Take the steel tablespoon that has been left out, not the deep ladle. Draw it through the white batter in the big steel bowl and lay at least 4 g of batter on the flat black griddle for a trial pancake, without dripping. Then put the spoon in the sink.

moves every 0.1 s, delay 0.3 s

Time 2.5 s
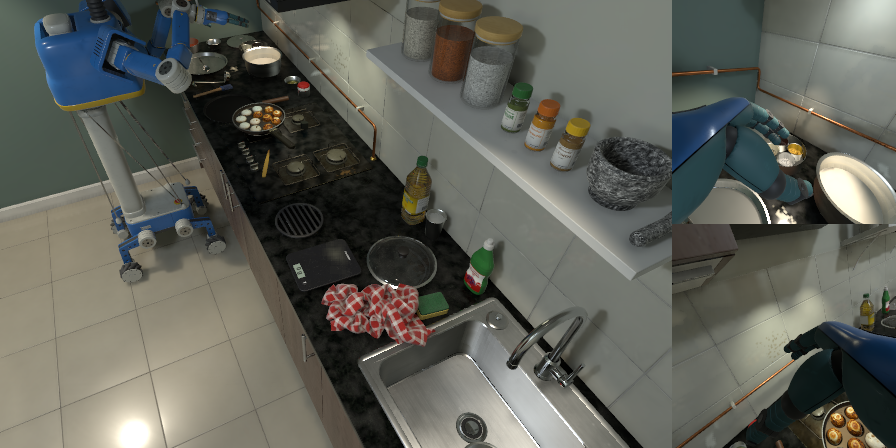C545 R394689734551549571584490446096t515488623i521606624m504606625e351701638 L337734842579561489481507402060t515491625i521417625m504415625e249776824

L482519511506516510500t500491500i500505500m500507500
L482519511506516510500t500491500i500505500m500505500
L483520511506516510500t500496500m500504500
L483520510506516510500t500500499i500501500m500501500
L483520510506516510500t500495499i500504499m500503499
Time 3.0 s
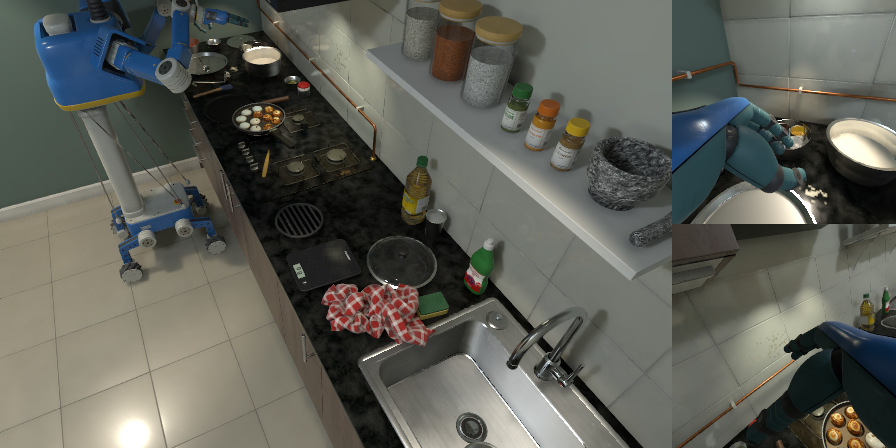C545 R394689734551549571584490446096t515488623i521606624m504606625e351701638 L328745847562575476453511413029t515476625i521432626m504432625e232775829

L483520510506516510500t499500500i500501500m500501500
L483519510506516510500t500496499i500503499m500502499
L483520509506516510500t501491498i500506499m500503499
L484521509506515510500t500500501i500499500m500499500
L486525507505513509500t500503501m500499501
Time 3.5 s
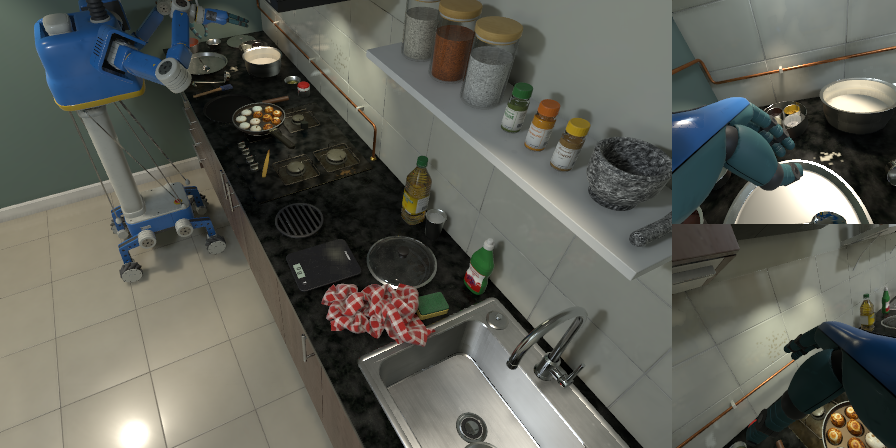C545 R394689734551549571584490446096t515488623i521606624m504606625e351701638 L319756852539587470428509431021t515472624i521436625m504435625e220770834

L489527506504511507500
L491529504503509505500
L492528503503507504500
L495525502502504503500
L498521501
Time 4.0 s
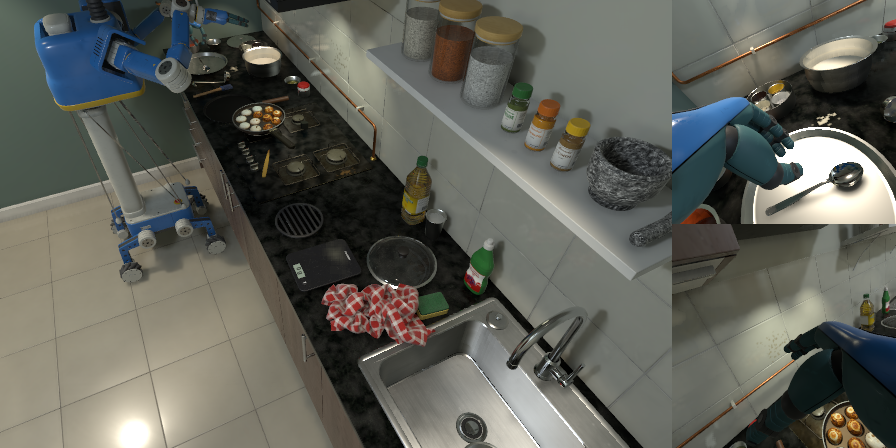C545 R394689734551549571584490446096t515488623i521606624m504606625e351701638 L312769856519594471413502450020t515471624i521436625m504435625e212765837

L499512499
L499504499
hold
hold
hold
